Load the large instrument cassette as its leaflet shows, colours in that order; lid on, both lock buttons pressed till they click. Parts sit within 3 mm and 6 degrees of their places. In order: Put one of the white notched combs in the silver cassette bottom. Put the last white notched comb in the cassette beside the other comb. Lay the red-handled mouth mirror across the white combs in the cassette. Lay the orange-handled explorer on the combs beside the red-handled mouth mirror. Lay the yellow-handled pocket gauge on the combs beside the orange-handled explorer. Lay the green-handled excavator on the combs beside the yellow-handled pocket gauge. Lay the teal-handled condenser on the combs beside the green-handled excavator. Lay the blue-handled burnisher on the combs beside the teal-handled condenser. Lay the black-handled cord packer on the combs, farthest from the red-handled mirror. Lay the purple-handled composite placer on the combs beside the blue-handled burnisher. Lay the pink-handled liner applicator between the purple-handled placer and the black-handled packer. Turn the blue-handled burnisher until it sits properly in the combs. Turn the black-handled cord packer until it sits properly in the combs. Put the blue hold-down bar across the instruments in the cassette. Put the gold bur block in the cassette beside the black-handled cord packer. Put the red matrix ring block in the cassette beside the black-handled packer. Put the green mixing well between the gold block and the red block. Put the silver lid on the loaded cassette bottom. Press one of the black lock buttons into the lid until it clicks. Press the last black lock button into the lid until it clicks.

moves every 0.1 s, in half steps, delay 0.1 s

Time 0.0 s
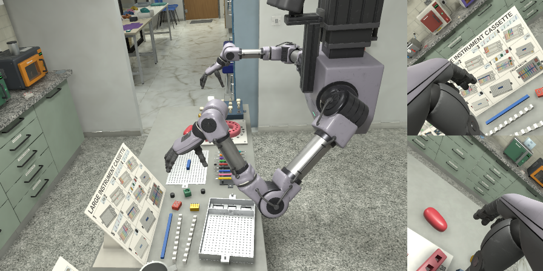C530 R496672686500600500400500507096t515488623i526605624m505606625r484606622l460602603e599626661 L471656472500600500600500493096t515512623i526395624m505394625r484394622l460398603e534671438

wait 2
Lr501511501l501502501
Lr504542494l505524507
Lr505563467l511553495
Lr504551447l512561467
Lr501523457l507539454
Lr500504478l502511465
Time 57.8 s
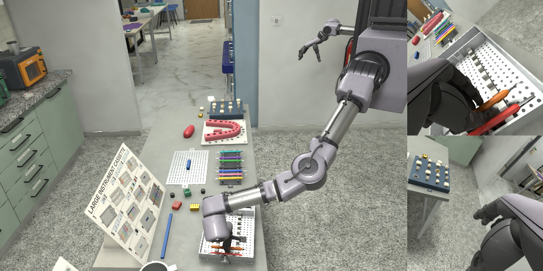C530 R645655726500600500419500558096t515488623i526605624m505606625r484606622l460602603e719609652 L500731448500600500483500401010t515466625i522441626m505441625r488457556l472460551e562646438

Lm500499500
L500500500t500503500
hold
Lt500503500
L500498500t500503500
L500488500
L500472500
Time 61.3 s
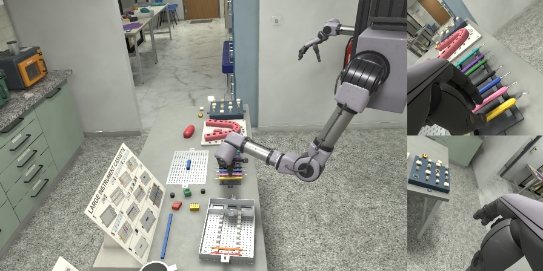C530 R645655726500600500419500558096t515488623i526605624m505606625r484606622l460602603e719610652 L510724547500599510493510401013t515467625i522439625m505439625r489460566l473462559e577676484

hold
hold
L499518502
L499536502
L500536500
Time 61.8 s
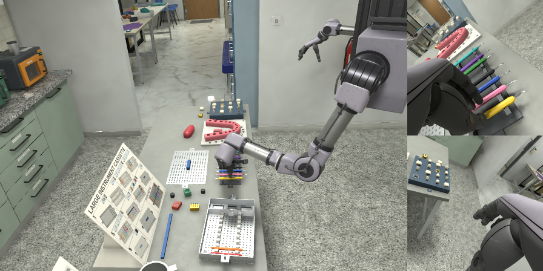C530 R645655726500600500419500558096t515488623i526605624m505606625r484606622l460602603e719609652 L510726547500599510493510401013t515467625i522439625m505439625r489460566l473462559e577676484

L500526500
L500514500
hold
hold
L500500500501500498500t500498500m500501500
Lt500495500i500504500m500504500
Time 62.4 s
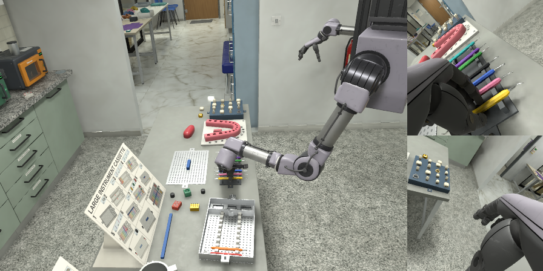C530 R645655726500600500419500558096t515488623i526605624m505606625r484606622l460602603e719609652 L510731547500599510493510401013t515467625i522439625m505440625r489460566l473462559e578676485

Lt500495500m500504500
Lt500495500m500505500
Lt500500499i500504500m500499500
Lt501494498i500501500m500502499
Lt501490497i500503499m500504498r500500497l500500498
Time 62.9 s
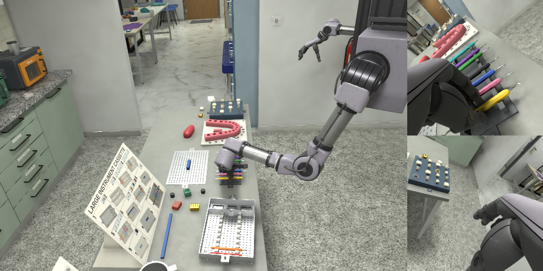C530 R645655726500600500419500558096t515488623i526605624m505606625r484606622l460602603e719609652 L510731547501599511493511401007t515465625i521442625m505443626r489460566l473462559e577676485

Lt501489497m500505498
Li500504498r500500497l500500497
Lr500500497
Lm500505498l500500498
Lr500500497l500500498
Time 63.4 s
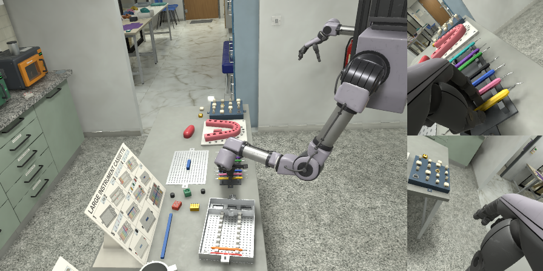C530 R645655726500600500419500558096t515488623i526605624m505606625r484606622l460602603e719610652 L510731547501599510493511401006t515463624i521442625m505442626r489460562l473462556e577676485

hold
L500498500r500499497l500499498
L500488500
L501472498r500499498l500499498
L498452489
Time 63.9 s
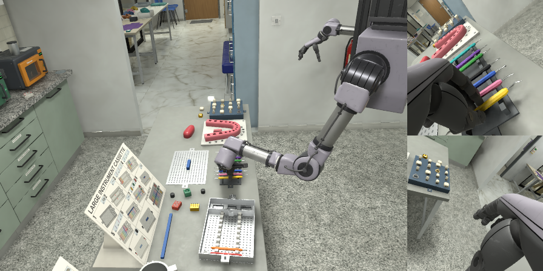C530 R645655726500600500419500558096t515488623i526605624m505606625r484606622l460602603e719610652 L510729547501599511493511401006t515463624i521442625m505443625r488459558l473461553e577676485

L496442473r500499499l500499498
L493458435497502501500
L489482399
L489496378496502499500
L488498375496504499500
